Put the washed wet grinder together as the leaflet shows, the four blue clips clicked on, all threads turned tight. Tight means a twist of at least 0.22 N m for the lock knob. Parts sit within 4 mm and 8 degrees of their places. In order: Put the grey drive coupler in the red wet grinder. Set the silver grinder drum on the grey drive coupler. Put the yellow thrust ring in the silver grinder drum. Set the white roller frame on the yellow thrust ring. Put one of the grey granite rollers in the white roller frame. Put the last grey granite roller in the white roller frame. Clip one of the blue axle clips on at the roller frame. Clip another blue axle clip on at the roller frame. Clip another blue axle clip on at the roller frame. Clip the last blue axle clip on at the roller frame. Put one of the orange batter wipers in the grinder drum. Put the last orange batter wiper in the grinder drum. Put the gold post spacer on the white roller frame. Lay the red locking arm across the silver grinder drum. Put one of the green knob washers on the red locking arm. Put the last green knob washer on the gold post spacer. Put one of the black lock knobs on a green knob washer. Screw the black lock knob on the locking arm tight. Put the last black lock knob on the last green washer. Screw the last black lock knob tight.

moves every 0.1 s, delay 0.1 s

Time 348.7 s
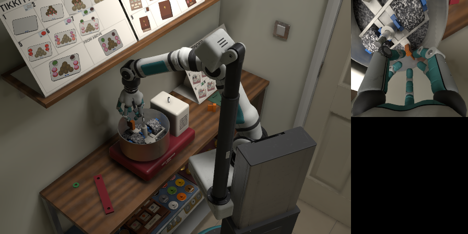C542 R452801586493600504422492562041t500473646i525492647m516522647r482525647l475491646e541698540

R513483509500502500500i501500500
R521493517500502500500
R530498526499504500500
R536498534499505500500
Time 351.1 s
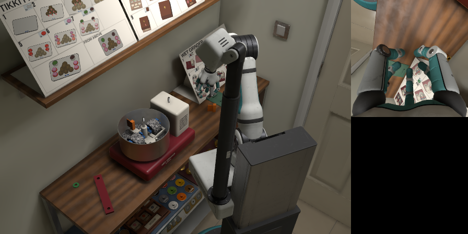C542 R542824650490600500468497595044t500470646i528491647m518524647r483524647l472491647e565703568

R522518507
R516513505500501500500
R511509504
R508506502501501500500
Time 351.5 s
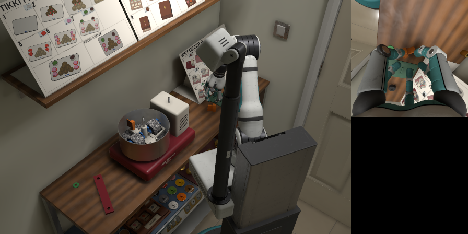C542 R552832654490599500471497596044t500470646i528491647m518524647r483524647l472491647e568707575

hold
R502500499
hold
hold
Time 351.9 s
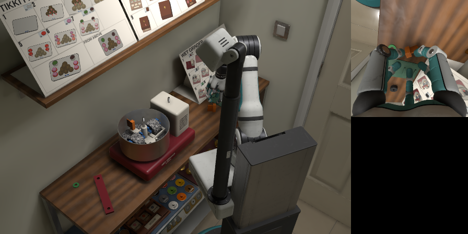C542 R554835655490599501472497596044t500470646i528491647m518524647r483524647l472491647e569707576

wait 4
R500499499
hold
R500499499
hold
hold
R500507499500501500500
R500515499
R501518499500501500500
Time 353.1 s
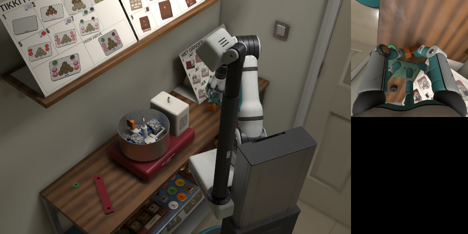C542 R554836655490599501473497596044t500470646i528491647m518524647r483524647l472491647e569708577

R501516499
R501513499
R501509499
R501504500
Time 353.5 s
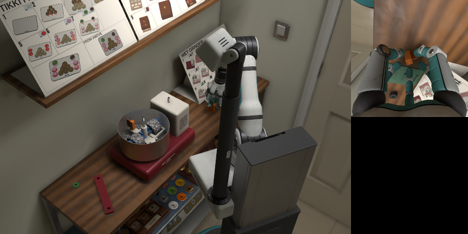C542 R554843654490599501474497596044t500470646i528491647m518524647r483524647l472491647e569711580

R500501499
hold
hold
R501499500
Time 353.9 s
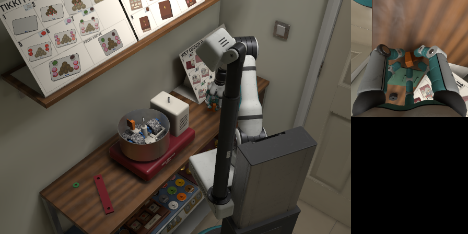C542 R554845654490599501474497596044t500470646i528491647m518524647r483524647l472491647e568712581

hold
hold
hold
Rt500503500i496501500m498497500r502497500l503501500
Rt500506500i493502500m496494500r504494500l507502500
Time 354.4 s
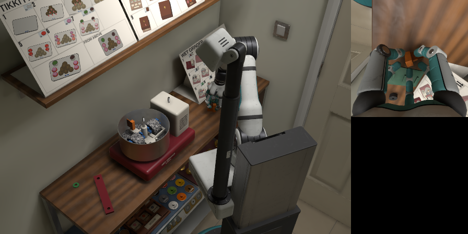C542 R554845655490599501474497596044t500470646i528491647m518524647r483524647l472491647e568712581

Rt500509500i490503500m494492500r506492500l510503500
Rt500510501i489504500m493491500r507491500l511504500
Rt500511500i489504499m493490499r507490499l511504499
Rt500510500i494502499m496495499r504495499l506502499
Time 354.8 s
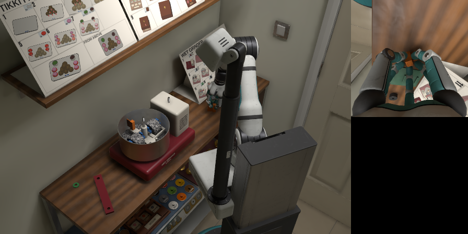C542 R554845655490599501474497596023t500480647i518494647m511515647r489516647l482494647e568712581

Rt500505499i494502499m496495499r504495499l506502499
Rt500503498i494502497m496495497r503495497l506502497
Rt500509494i485505491m491487491r509487491l515505491
Rt500515491i478507485m486481485r514481485l522508485
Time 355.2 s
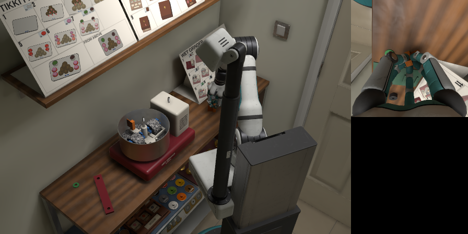C542 R554845655490599501474497596014t500485647i514496647m509512647r491512647l485495647e568712581

Rt500516490i476507484m485480484r515480484l524508483
Ri477507484r514480484
Rm486482485l524508483
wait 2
R501489499
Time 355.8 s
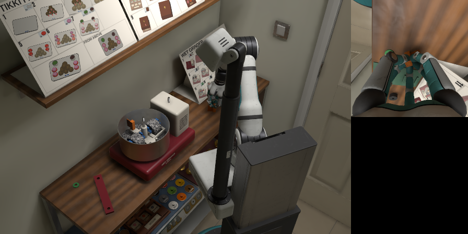C542 R554845655490599501474497596011t500487646i513496646m509511646r492512646l486495647e568712581

R500477499
R499467497500498500500
R498461493500495500500
R494456486500491500500
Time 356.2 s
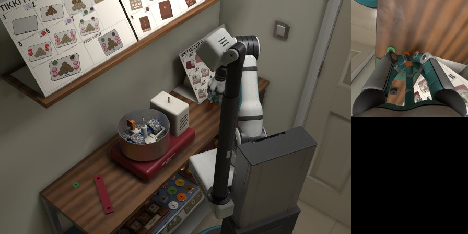C542 R554836654490599501473496596011t500487646i513496646m509511646r492512646l486495647e569708576

R489455478499487500500
R485457472499483500500
R483460469500480500500
R481463466500478500500m485483485r513480484
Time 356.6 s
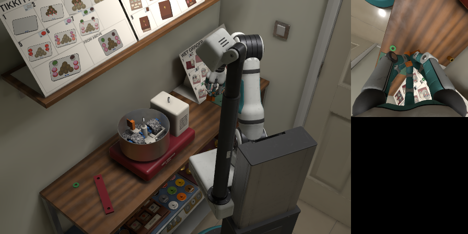C542 R549817646490599499455497589011t500487646i513496646m509511646r492512646l486495647e569699562

R480465464500475500500
R479467464500472500500
R478469463499471500500
R478472463499470500500
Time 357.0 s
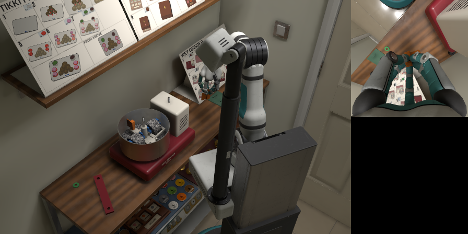C542 R540802630491600497425496567011t500487646i513496646m508511646r492511646l486495647e569692545

R478474464500469500500
R478476465500469500500
R477479467499469500500
R476482468499469501500i478506485r513479484
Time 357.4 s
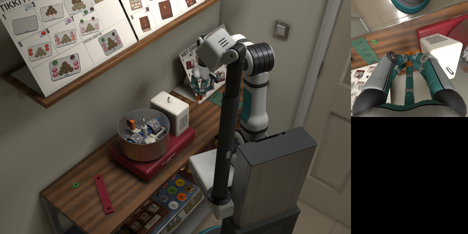C542 R530790615494600494404496526011t500487646i513496646m508511646r492511646l486495647e571690532

R475484468499470501500
R474486468500470501500
R473488469500469501500
R472490469500469501500
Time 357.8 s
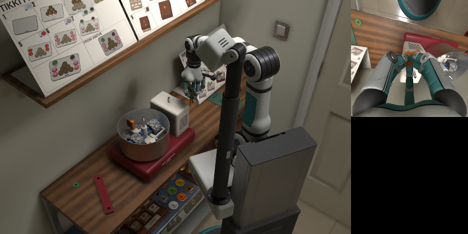C542 R519783600498600492402496480011t500487646i513496646m508511646r492511646l486495647e573689524

R471492469499470501500
R469494468499470501500
R467496467500470501500
R466499465500470501500
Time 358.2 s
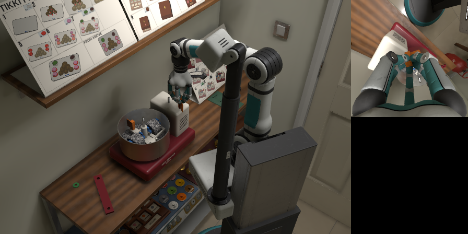C542 R505780586501600491422496437011t500487646i513496646m508511646r492511646l486495647e574689523

R465502464499471501500
R464508465499474501500
R466515467499478501500
R474523475499484501500i478505486l524509483
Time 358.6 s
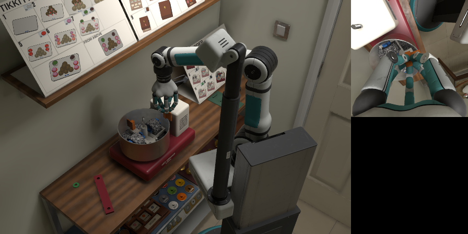C542 R489781571505600493456495410011t500487646i513496646m508511646r492511646l486495647e570689525

R483528484500490501500
R493529492500495501500
R499527497
R501522500
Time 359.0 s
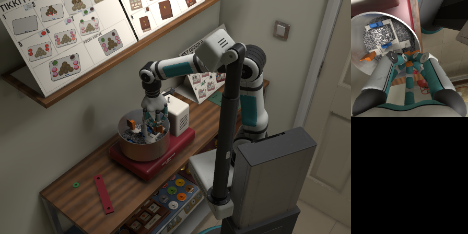C542 R481791563506600494473495404011t500487646i513496646m508511646r492511646l486495647e563690528

R502518500i478505485m485484485
R501512500
R501507500500499500500
R502503500
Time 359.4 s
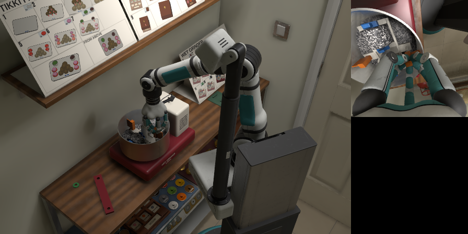C542 R481801563505600493473495404011t500487646i513496646m508511646r492511646l486495647e559691529

hold
hold
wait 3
Ri478504486m485484487l525509482
hold
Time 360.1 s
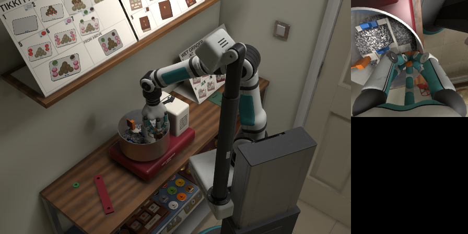C542 R481802563506600493474495404011t500487646i513496646m508511646r492511646l486495647e559691529

hold
hold
R501500500
hold
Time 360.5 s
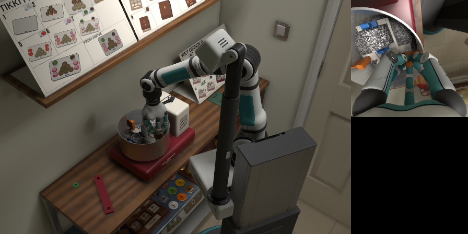C542 R481802563506600493474495404011t500487646i513496646m508511646r492511646l486495647e559691529

Rt499515491r512478483
R502499500
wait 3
R502500501500499501500
R502501502500498501500
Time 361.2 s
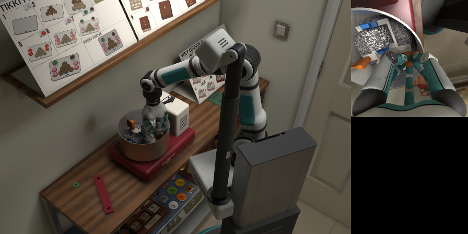C542 R481802563505600493474495404011t500487646i513496646m508511646r492511646l486495647e559691529

R502502501500498501500
R501504500
R501504500
R501504500
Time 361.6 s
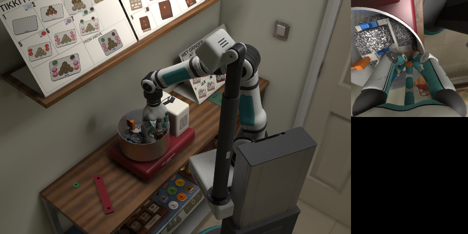C542 R481804563504600493476494403011t500487646i513496646m508511646r492511646l486495647e559691530

R501505500
R501507500
R501499500
Rt500515490i477507484m486481484r514481484l523508484
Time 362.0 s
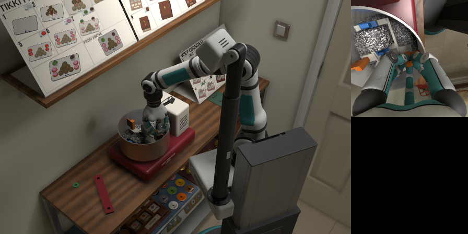C542 R481804563504600493476495403011t500487646i513496646m508511646r492511646l486495647e558691530

hold
hold
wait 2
R502498500
R502496500
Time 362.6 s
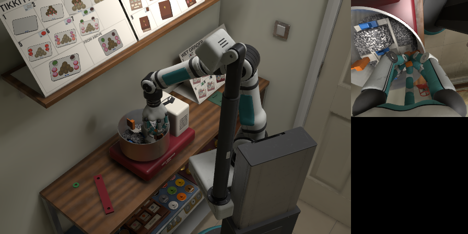C542 R481804563504600493476495403011t500487646i513496646m508511646r492511646l486495647e558691530

R501495500
R501495500
R501496500
hold
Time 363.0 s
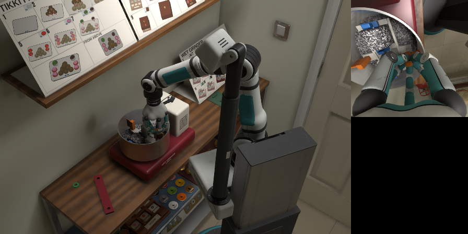C542 R481803563504600493476495403011t500487646i513496646m508511646r492511646l486495647e559691529

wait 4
Rt500515491m486482485r513480484l524508484
hold
hold
hold
R501500500501501500500
R501502500501502499500
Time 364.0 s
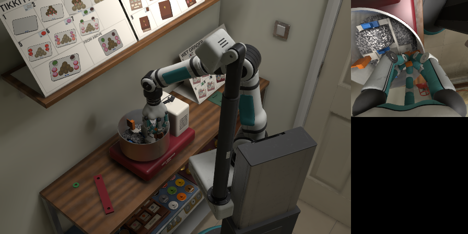C542 R481802563504600493476495403011t500486646i513496646m508511646r492511646l486495647e559691529

R501504499
R501504500
R501504500
R501505500
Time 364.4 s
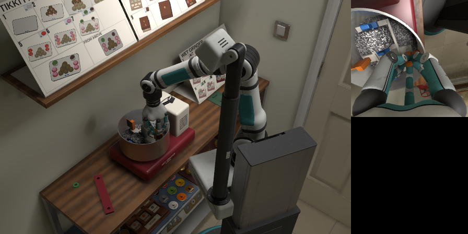C542 R481804563505600494475496403011t500486646i513496646m508511646r492511646l486495647e558691530

R501505499
R501504500
R502504500
R502505500
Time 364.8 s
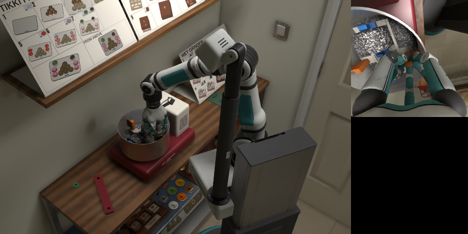C542 R481807563505600494475496403011t500486646i513496646m508511646r492511646l486495647e557691530

R501505500
R501505500
R501504499
R501504499m485483485r512479484l524508483
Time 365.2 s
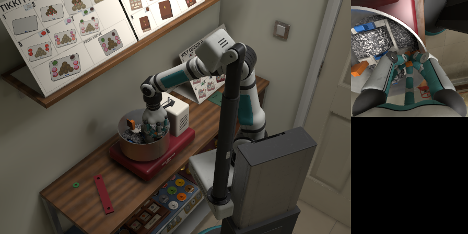C542 R481809563505600494475496403011t500486646i513496646m508511646r492511646l486495647e556692531

R502505500
R502504500
R501501500
hold
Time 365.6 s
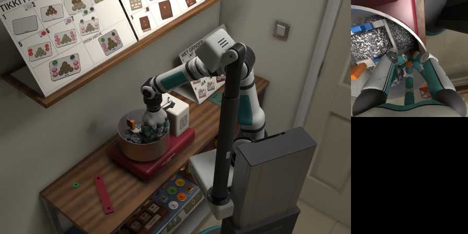C542 R481811563505600494475496403011t500486646i513496646m508511646r492511646l486495647e555692531

hold
hold
R500500499500502501500
R499500498500505501500
R500499498
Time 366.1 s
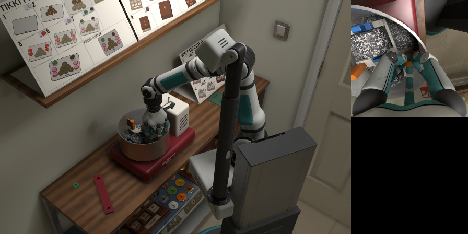C542 R481811563505600494473495404011t500486646i513496646m508511646r492511646l486495647e555692531

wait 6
Rt500508496i488503493m493491494r507489493l513505493
Rt500499500i499500500m500499500r500499500l501500500
R501499500i501500500m500501500r500501500l499500500
Rr500500499
Rt500500499i500500499m500500499r500500499l500500499
Rt500499499i501500499m501501499r499500499l500500499
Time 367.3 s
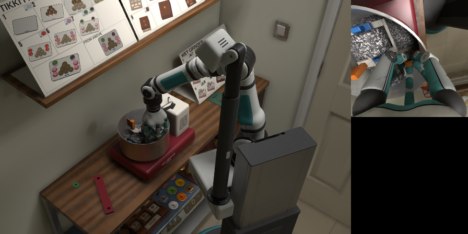C542 R481811563504600494470495405015t500484646i515495647m508512647r491513647l484494647e555692531

Rt500497499i503499499m502503499r498502499l497499499
R501499499t500497500i503499500m503503500r498503500
Rm503504501r499502500
Rt500500501
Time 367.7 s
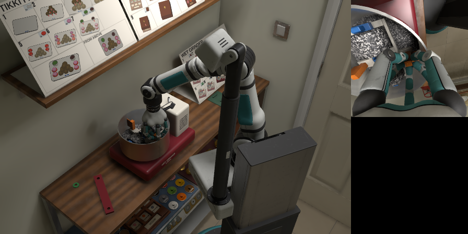C542 R480811563504600494470495405019t500481646i517495646m509513645r489515646l481493646e555692531

Rt500501500m504504501
R502499499m504504502
hold
R502499499
Rm504504502
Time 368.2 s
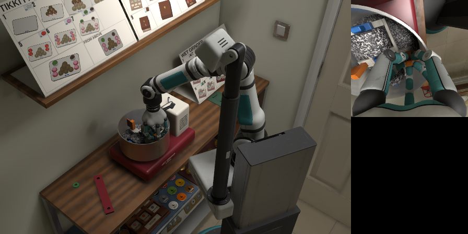C542 R480811563504600494470495405020t500482646i517494646m509514645r489515646l481493646e555692531

Rm504504502
hold
R502494499
R502485498m505504503
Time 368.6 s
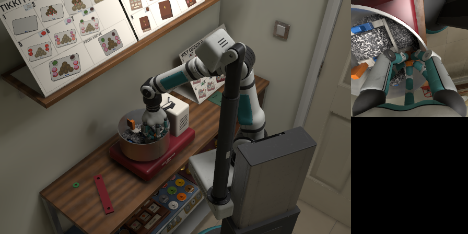C542 R480811563504600494470495405020t500482646i518494646m510514645r489515646l481493646e555692531

R502477499
R502472500i501500500m501501500
R501472500t500499500m498499499r499501500l500501500
R501476500t500498501m498498499
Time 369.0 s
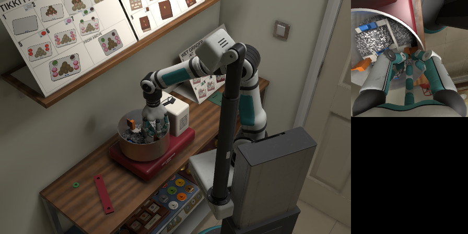C542 R481802563504600494470495405024t500482646i518494646m514518648r489515646l481493646e560691529

R501485500
R501493500
hold
hold
